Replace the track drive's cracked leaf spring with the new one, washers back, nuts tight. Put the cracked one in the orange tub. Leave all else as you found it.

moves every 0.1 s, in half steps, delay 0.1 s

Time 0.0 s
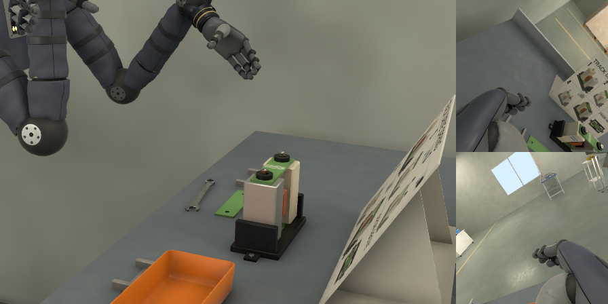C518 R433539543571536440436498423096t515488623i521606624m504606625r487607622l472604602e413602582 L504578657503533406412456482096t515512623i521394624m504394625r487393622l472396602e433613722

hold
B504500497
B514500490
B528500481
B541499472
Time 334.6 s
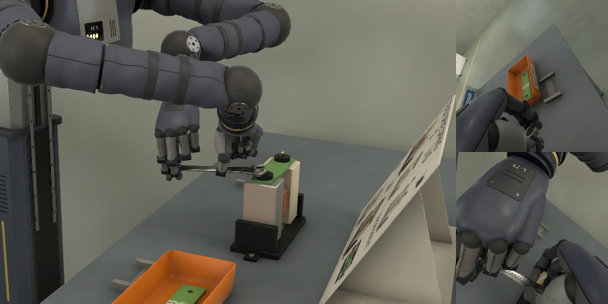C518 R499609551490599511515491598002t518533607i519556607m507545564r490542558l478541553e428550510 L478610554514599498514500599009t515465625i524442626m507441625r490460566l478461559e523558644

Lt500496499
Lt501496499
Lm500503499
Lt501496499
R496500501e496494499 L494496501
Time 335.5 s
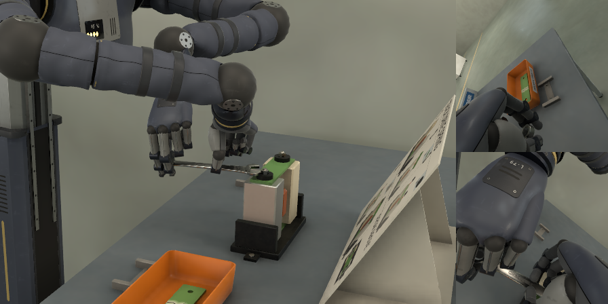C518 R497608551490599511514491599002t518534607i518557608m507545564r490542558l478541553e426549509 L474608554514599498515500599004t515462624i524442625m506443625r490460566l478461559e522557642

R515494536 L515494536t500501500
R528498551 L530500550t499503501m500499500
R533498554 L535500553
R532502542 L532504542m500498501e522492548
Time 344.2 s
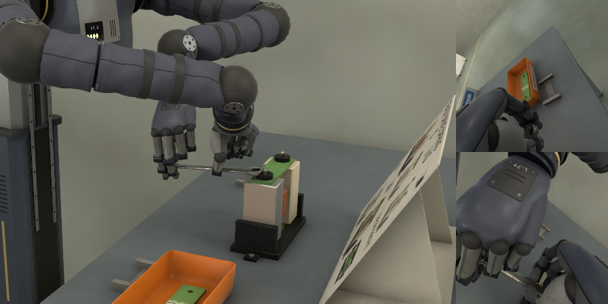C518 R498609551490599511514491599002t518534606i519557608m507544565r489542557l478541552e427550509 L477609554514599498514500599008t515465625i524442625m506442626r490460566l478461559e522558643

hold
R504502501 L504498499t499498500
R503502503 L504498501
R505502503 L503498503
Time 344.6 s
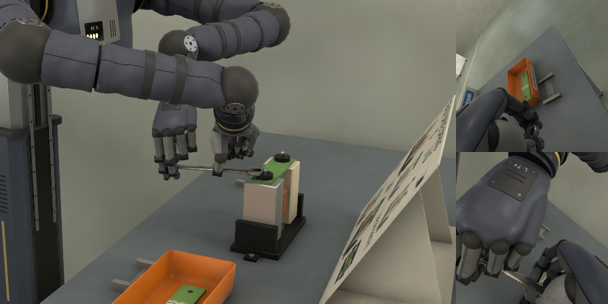C518 R498609551490599511514491599002t518534606i519557608m507544565r489542557l478541552e427550510 L477609554514599498514500599009t515466625i524442626m506442626r490460566l478461559e522558643

L504498501t499496499
R508500502 L506500499
L506500499
R508502502 L506500499t500495499
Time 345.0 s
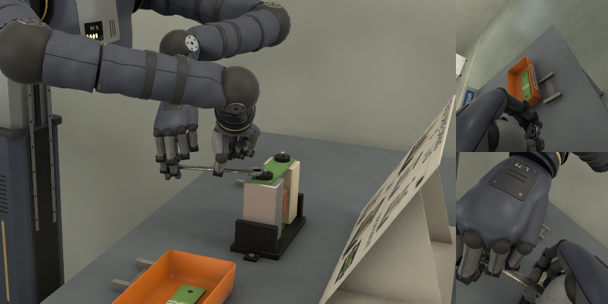C518 R499609551490599511514491599002t519533606i519557608m507544565r489542557l478541552e428550510 L478609554514599498514500599009t515466625i524442626m506442626r490460566l478461559e523558644

R505502503 Lt500495498
hold
Lt500495498
hold
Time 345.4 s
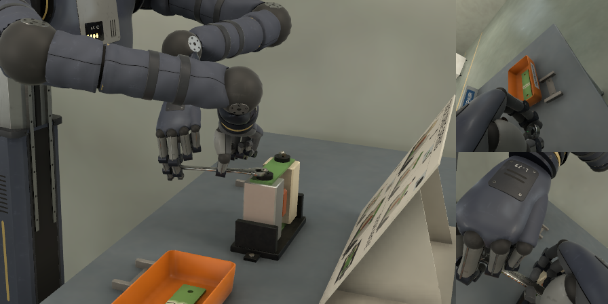C518 R500609551490599511515491599002t519533606i519557608m507544565r489542557l478541552e429550510 L479610554514599498514500599008t515465624i524442626m506442626r490460566l478461559e523558644

L500498500
R503500503500498500500 L502498498500498500500t500495499
R505500503500496500500 L505498497500496500500i499501499
R507500506500500500500 L506498501500502500500
R508502508502506502500 L507498508500506500500
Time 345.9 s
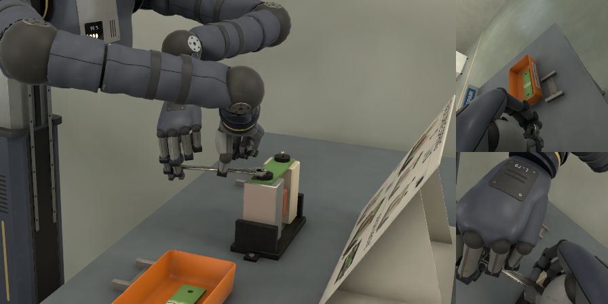C518 R500609551490599511513491599002t519533606i519557608m507544565r489542557l478541552e429550510 L479610553514599498513500599007t515464624i523442625m506442626r490460566l478461559e523558644

R507502508 L507498508i500501500
R507500506500500500500 L505498503
R507502504 L506498499500498500500
R505502503500498500500 L505500497i500502500
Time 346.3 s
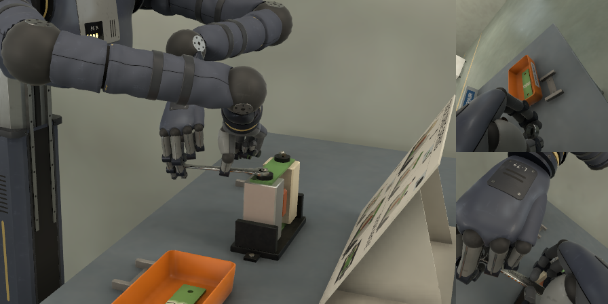C518 R501609551490599511515490598002t519533606i519557608m507544565r489542557l478541552e430550511 L480609554514599498515500599007t515464624i523442625m506442626r490460566l478461559e524558646

R503502503500498500500 L502500498
hold
hold
R500500500 Li500502499
hold
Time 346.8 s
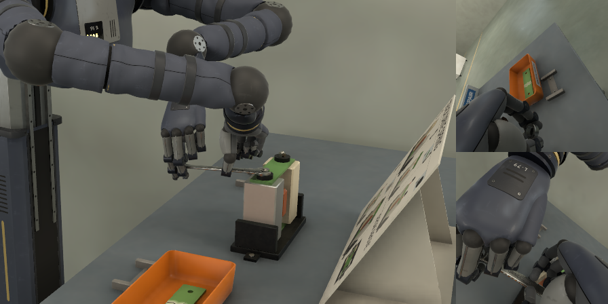C518 R502609551490599511515490598002t519534606i519557608m507544565r489542557l478541552e431550511 L481609554514599498515500599007t515464624i524442626m506442626r490460566l478461559e524558646

hold
hold
R500500500
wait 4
Lt501497499
hold
hold
hold
Rt499501500i500498499
Rt500499500i500501500 Lt500498500
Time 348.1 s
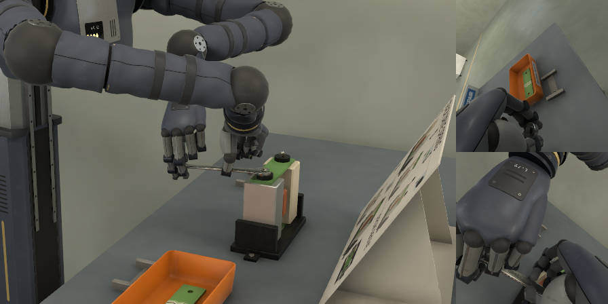C518 R502609551490599511515490598002t518534606i519557608m507544565r489542557l478541552e431550511 L481609554514599498515500599006t515463624i524442625m506442626r490460566l478461559e523558646

Rt500498500i500502500
Rt500496502i500504500
Rt500495501i499505500 Lt501498499
Rt500497500i499505500m500500502r500499501l500500501
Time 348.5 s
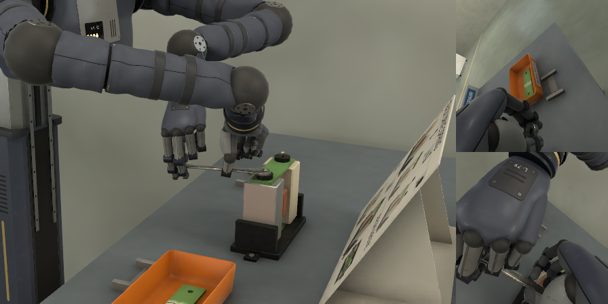C518 R502609551490599511515490598005t518531607i519560608m507544565r489542557l478541552e431550511 L481609554514599498515500599006t515463624i524442625m506442626r490460566l478461559e523558646

Rt500500499m500499505r500500503 Lt500499499
Rm500500506r500500504l501499505
R501500504500504500500t499501500m500500506r500499503 L501500504500504500500
R501502506500506500500m500500504r500500502 L502500511500506500500i499501500
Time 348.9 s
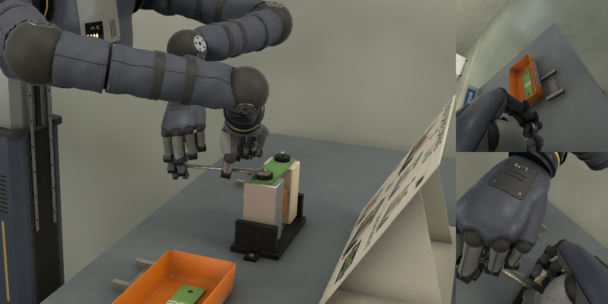C518 R502609551490599511515490598010t518529606i518565608m507543569r490542560l478540554e431550511 L481609554514599498515500599006t515463624i524443625m506442626r490460566l478461559e523558646

R501502504500506500500m500500503r500500502l500500502 L503500513500508500500t501500500
L501500513500510500500
R500500502500502500500r500500502l500500502 L502500511500510502500t500500501i500501500
Rr500500502 L504500511500508500500t499501501
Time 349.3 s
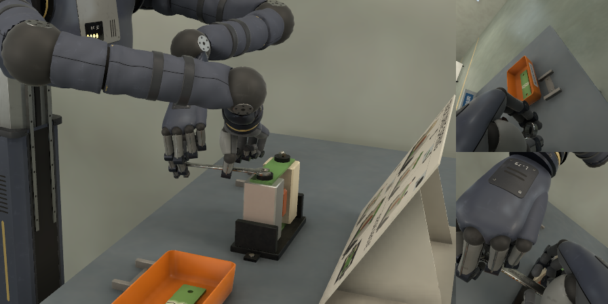C518 R502610552490599512518490598009t517530607i518565608m507543574r490542563l478540558e430550511 L481609556514599497521500598006t516463624i523442626m506442626r490460566l478461559e525557648

L503500513500508500500
Rr500499501 L503500515500508500500i500504499
L507500516500508500500
R502500502500504500500r500499501 L507500516500510500500i499506498
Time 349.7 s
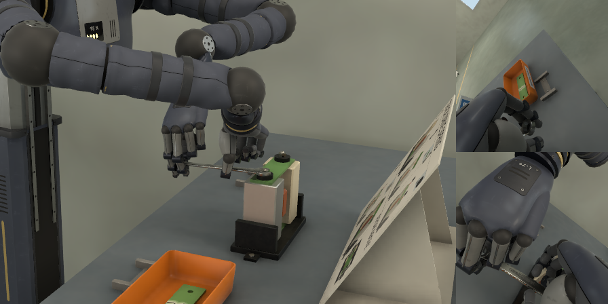C518 R502610552490599512519490598009t517530607i518565608m507544574r490541565l478540559e430551511 L481609558514599496527500596009t515464625i524439626m506441626r490460566l478461559e526557651

R501500504500506500500 L507500516500510500500i498507498m500502499
R503500507500508500500 L509500516500508500500i498508498
R502498509500508500500 L508500518502508500500m500504498
R502498509500508500500 L510500519502508500500i497510497m500506498
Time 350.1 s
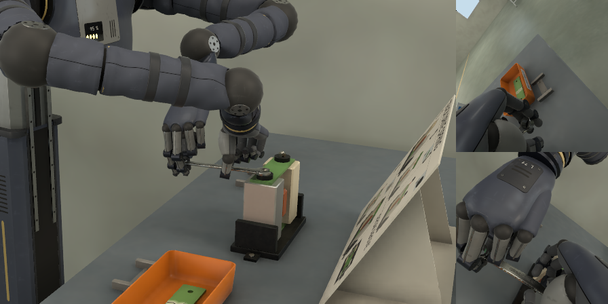C518 R502610552491599512523490597009t517530607i518565608m507544574r490540566l478540559e429551510 L482609560513599495534500594012t515464625i525438627m506438627r490460566l478461559e527557653

R502498509498508500500 L512500521500508500500i497512497m500508497
R502498509498508500500 L514500521500508500500i497513496m500510496
R504498511500510500500 L515500526500508500500i497514495m499512495
R505498513500510500500 L516500528500508500500i496516495m499514495
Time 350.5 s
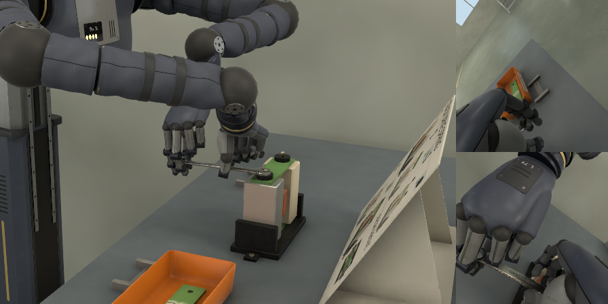C518 R502610553492599513528490595009t517530607i518565608m507544574r490540566l478540559e427550510 L482609561513599495540500592014t515464625i525436627m507435627r490460566l478461559e528556655

R505498513500508500500 L518500529500508500500i496517494m500516494
R505498513500508502500 L517500526500508500500i498508497m500522493
R503500513500508502500t500501499 L515500526500508500500i499501500m500528491
R503498515498508500500 L514500530500508500500i500498501m499532489
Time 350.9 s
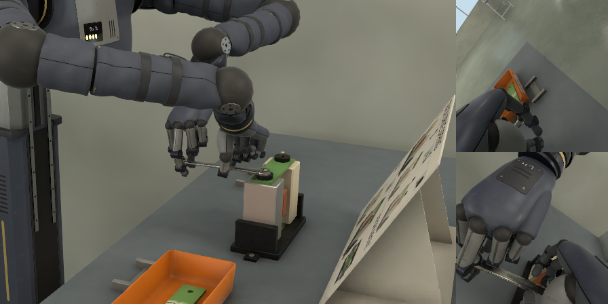C518 R503610554492599514535490593011t517528607i518565608m507544574r490540566l478540559e426550509 L483609563513599494546500589011t515464625i522453621m507425629r490460566l478461559e529555658

R502496511498500500500 L502498511498500500500i501495502m498535487
Li501493503m497539485
Rt500502499 L503498513i502490504m498540483
Li502491503m500537483
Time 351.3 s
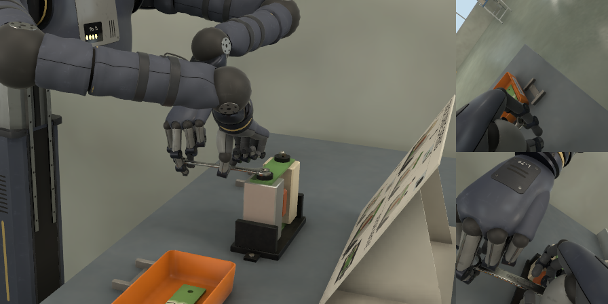C518 R503610554493599513537490592011t517528607i518565608m507544574r490540566l478540559e425550509 L483609563513599493548500588010t515465625i522450623m504430628r490460566l478461559e529555657

Li502490503
R504498511 Li502488503m498536482
Li502487503
R502498511500496502500 L509498516500496500500i501489503m498536482
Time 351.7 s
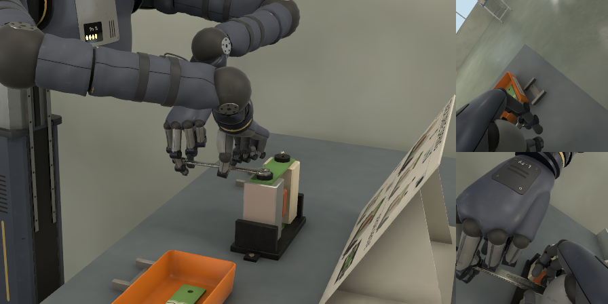C518 R503610553493599514537490593010t517529606i518565608m507544574r490540566l478540559e425550509 L483609562513599493548500588011t515464625i523447624m506431628r490460566l478461559e529555657

R502496509500492502500 L508498512500492502500i501489503m498536482
R502496509500488500500t501503499 L508498508498488502500i501489503
R503498507498488500500 L509498506498486500500i501490502
R503498505498488500500 L509498504498486500500m497534482
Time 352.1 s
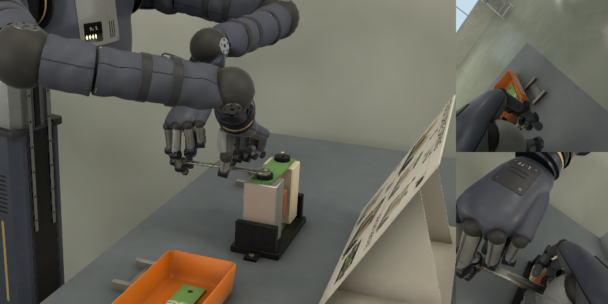C518 R502610553492599514532490594010t517529606i518565608m507544574r490540566l478540559e427551509 L482609562512599494544500590011t515464625i524444625m506434627r490460566l478461559e528556656

R502498502500486502500t500503499 L508498502498486500500i500489502
R502498502500486502500 L509498498500484500500
R502498502500488500500 L511498496500484500500i500488503
R502498502498488500500 L510496502498486500500i499499500m496524486
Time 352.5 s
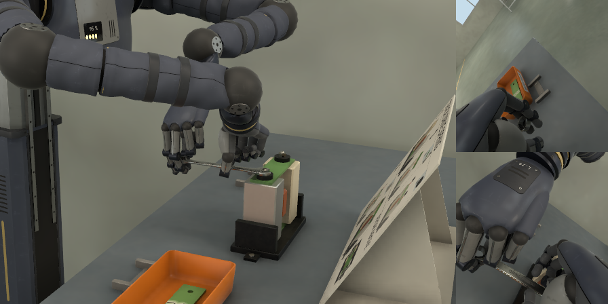C518 R502610553490599513523490597009t518530606i518565608m507544574r490540566l478540559e429551511 L482609560513599495537500593010t515464625i524436627m508443624r490460566l478461559e527557653

R501498506498488502500t500499501 L507492506496486501500i500507499m496519489
R501496506498492502500t500498501 L505492503496486501500i500509498m497517491
L506492501498486500500m497515492
L507492497498486500500m497514492
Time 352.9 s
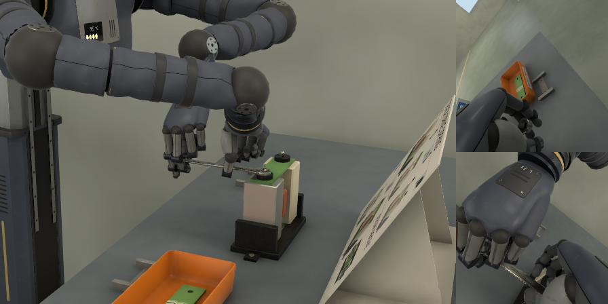C518 R502609553489599511516491598009t518530606i518565608m507544574r490540566l478540559e431551512 L482610559513599497528500596005t515464625i524439626m507450621r490460566l478461559e526558651

R499500504500500500500 L503494497498486502500i499502499m498510494
L498494498498486502500i499503499m499505497
L497494495498488500500m499502499
L497496495498492500500i500502500m499500500
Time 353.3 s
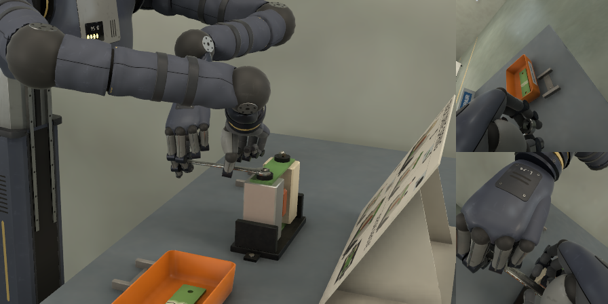C518 R502609553489599511515491598010t518529607i518565608m507544574r490540566l478540559e431551512 L482610557513599498519499598002t515465625i524442625m506455619r490460566l478461559e525558650

L498496498i500501500m499498501
L500496500498498500500i500499500m500495502
Lm500494503
Lm500494503
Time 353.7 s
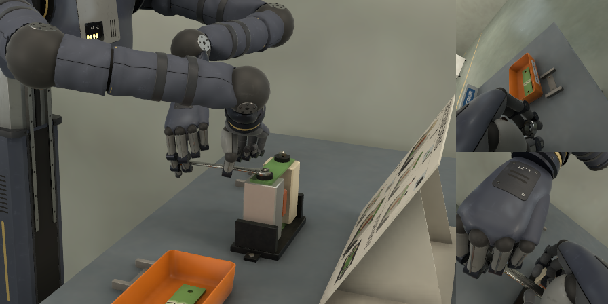C518 R502609553489599511515491598010t518529607i518565608m507544574r490540566l478540559e431551512 L482609556513599498515500599002t515465625i524442625m505452621r490460566l478461559e525559648

R500500498 L497500497m500494503
R499500494 L494502490i500501500m501495502
R497500493t500500499 L492502488m501496501
R499500496
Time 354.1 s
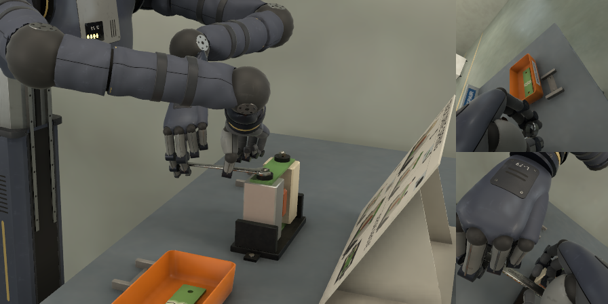C518 R502610552489599511515491598010t518529607i518565608m507544574r490540566l478540559e431552512 L481609556513599497515501599007t515464625i524442625m506444625r490460566l478461559e524559647

hold
hold
hold
Lt500499499
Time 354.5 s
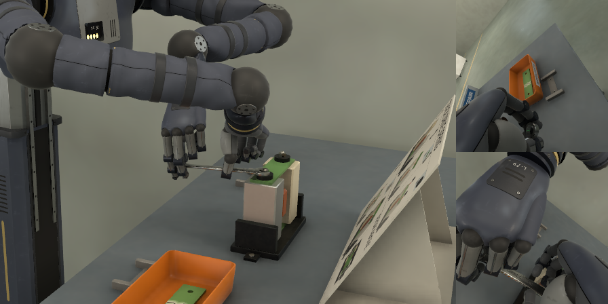C518 R502610552489599511515491598010t518529606i518565608m507544574r490540566l478540559e431552511 L481609555513599498515500599008t515465625i524442625m506442625r490460566l478461559e524559646

Rt500505501i501495500
hold
Ri501495500
Rt500497500i500495500 L502498502t501499500
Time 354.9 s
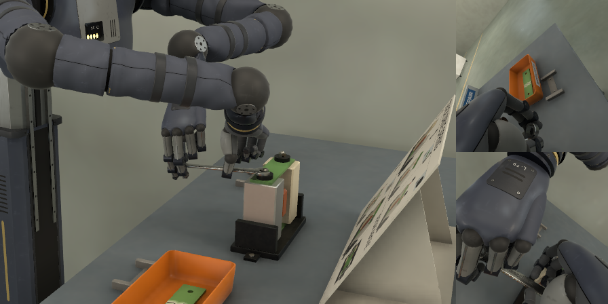C518 R502610552489599511515491598005t518532607i519560608m507544574r490540566l478540559e431552511 L481609555513599498515500599008t515465624i524442625m506442625r490460566l478461559e524559647

Rt500497499i500495500
Ri500495499
Rt500502499i500499498 Lt500499500
Rt500505499i500498498m500500497r500500497l501500498
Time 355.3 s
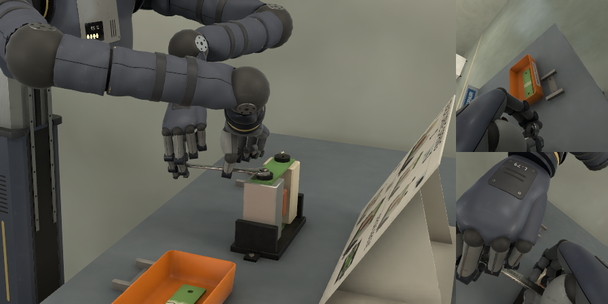C518 R502610552489599511515491598005t518530606i519556608m507544574r490540566l478540559e431552511 L481609555513599497515501599007t516464624i524442625m506442625r490460566l478461559e524559647

R500500500
R500500500i500496499m500500497r500500497l501500497 L498500500
Rt500503499m500500497r500500497
Ri501496498m500500497l500500498 Lt499499500
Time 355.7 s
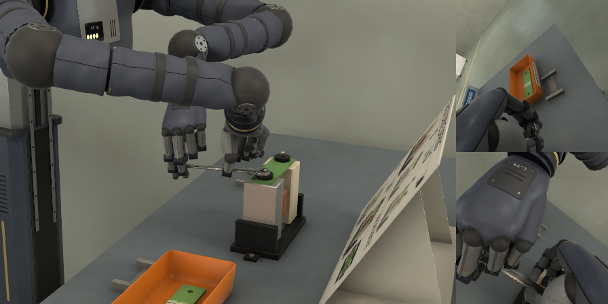C518 R502610552489599511515491598002t518533606i519556608m507544571r490540563l479540557e431552511 L481609555513599497515500599008t515465625i524442625m506442625r490460566l478461559e524559647

Rm500500497r500500497l500500498
Li500501500
R502500502500502500500t500502498m500500497r500501498l501501498 L499498504500504500500e502490500
L497498505t500498499
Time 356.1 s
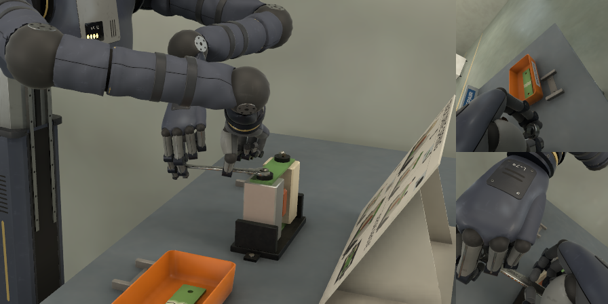C518 R502609552489599511516491598002t518533607i519556608m507544567r490540560l479540554e431552511 L481609555513599497515500599008t515465625i524442626m506442625r490460566l478461559e524559647

R498500502 L494498501500500500500
R492500498500498498500m500501499r500501499l500501499 L491498496500498500500
R488500497 L489498493500498500500
R486500499500498500500 L486498497
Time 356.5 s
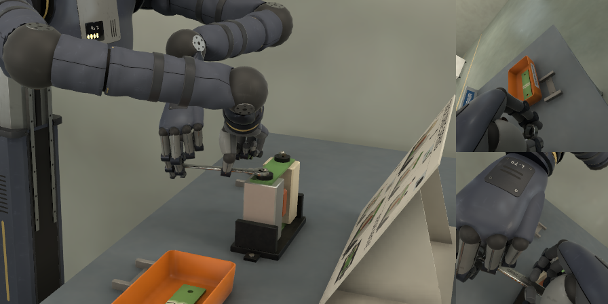C518 R501609551490599511515490598002t518533606i519557608m507544565r490541558l479541553e430552511 L479609555513599497516500599008t514465624i524442626m506442625r490460566l478461559e524558646

Lt501498500
R496500501
L500500500
hold
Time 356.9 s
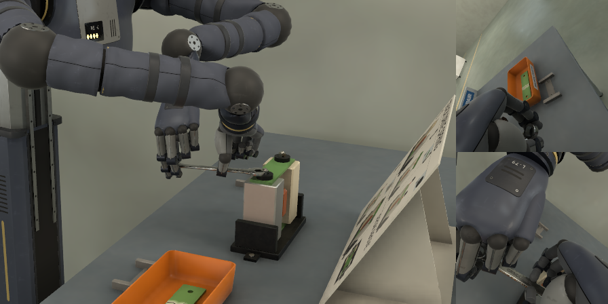C518 R500609551489599511515490598002t518533606i519557608m507545564r490542558l479542552e429552510 L478609555513599498515500599008t515465625i524442626m506442625r490460566l478461559e523558645

R498498502 L498496500
R490486500 L490486500
R486478499e483484492 L484478498
R490484500e491484494 L488484499t500498499i499501499
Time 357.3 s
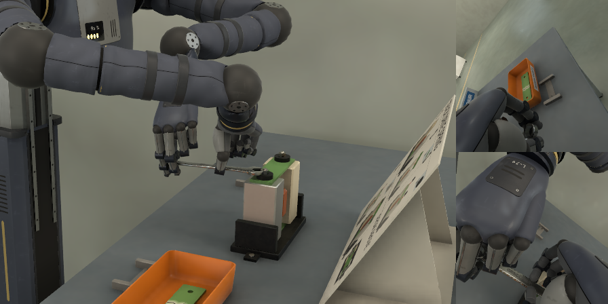C518 R498608551489599511515490598002t518533606i519557608m507545564r490542558l479542552e428551510 L477607554513599497515501599007t515464625i524442626m506442625r490460566l478461559e523558644

R496494501
Li500499500
hold
Lt500501500
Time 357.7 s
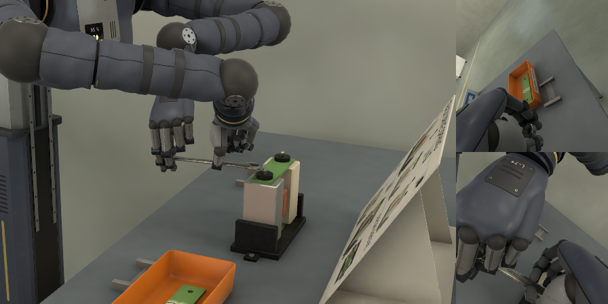C518 R498606551489599511515491598002t518533606i519557608m507545564r490542558l479542552e426549509 L476606554513599498515500599006t515463624i523442625m506442625r490460566l478461559e522557643

hold
R498498500
hold
hold
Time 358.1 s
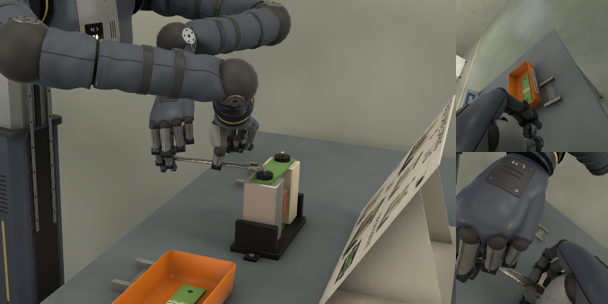C518 R497606551489599511515490598002t518533606i519557608m507545564r490542558l479542552e426549509 L476606554514599498515500599007t515464624i524442625m506442625r490460566l478461559e523557643

Lt500498500i500501500m500501500
Lt500499500i500499500m500499500
R498500500 Lt500506500i500494500m500494500
Lt500513500i500489500m500488500
Lt500513500i500489500m500488500
R502500502
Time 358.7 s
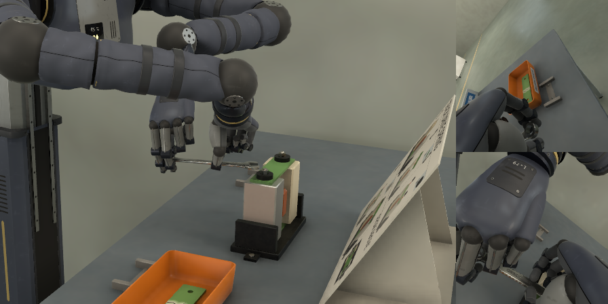C518 R497606551489599511515490598002t518533606i519557608m507545564r490542558l479542552e426549509 L476606554513599498515500599018t515469624i524436625m506436625r490460566l478461559e523557643

hold
Li500499500
R500498500
hold
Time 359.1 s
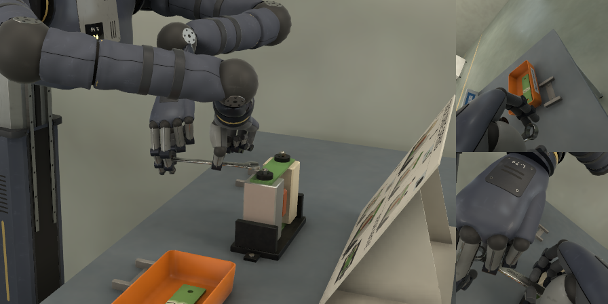C518 R497606551489599511515490598002t518533606i519557608m507545564r490542558l479542552e426549509 L476606554513599498515500599034t515477624i524429625m506428625r490460566l478461559e523557643

hold
L500494502
L493470505
R498500500 L489444512498498500500
L506438536494494499500
